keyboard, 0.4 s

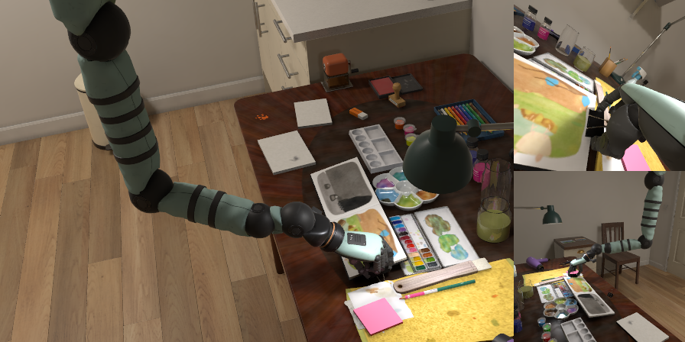R 128 1097 1120, 26 97 0, 96 -26 -8, 18, tips 11 25 123, 23 71 125, 5 45 63, -12 43 55, -28 40 50. Base. Camera 1130, -7 58 81, 99 13 0

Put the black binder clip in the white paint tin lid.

> d2 f11 w2 e1 j6 x15 thumb 2 1 -1 index 0 -1 -1
